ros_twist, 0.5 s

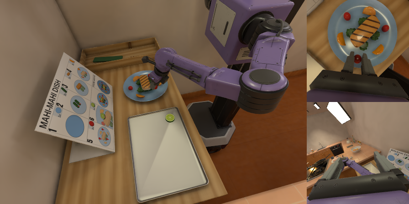R 372 77 554, 22 97 -7, 97 -23 -10, 94. L 482 150 75, 26 -27 -93, -74 -68 -1, 24. Camera 508 701 593, -1 -64 -77, -99 10 -7

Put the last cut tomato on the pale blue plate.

right_twist: {linear: {x: 0.000, y: 0.000, z: 0.000}, angular: {x: 0.00, y: 0.00, z: 0.00}}
right_gripper: {position: 0.094}
left_twist: {linear: {x: 0.000, y: -0.001, z: -0.006}, angular: {x: 0.00, y: 0.00, z: 0.00}}
left_gripper: {position: 0.022}
